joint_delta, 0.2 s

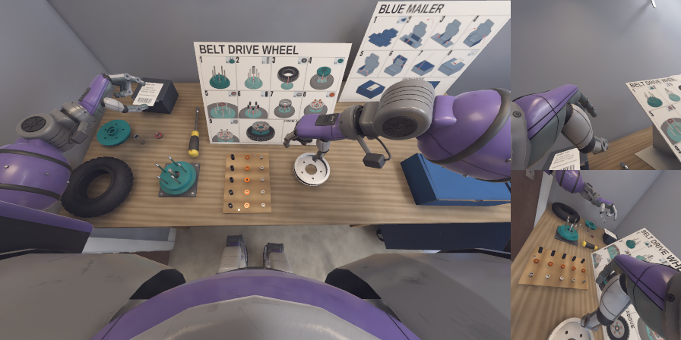R joints 53 69 -62 136 66 -49 1, 314 -123 144, 3 4 -100, 47 88 5, 45, tips 15 6 124, 15 87 126, 6 44 74, -10 41 66. L joints 6 49 6 90 133 -37 -61, 482 330 177, 51 -62 -60, -72 9 -69, 30, tips 15 -16 125, 15 -77 125, 6 -43 75, -10 -40 67. Torso joints 525. Base. Head 0 66. Camera 80 0 538, 41 0 -91, 0 -100 0

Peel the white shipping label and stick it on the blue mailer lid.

R499503500499503503496499t500500500i500500500m500500500r500500500 L500501499503499503501499t500500500i500500500m500500500r500500500 B501508500
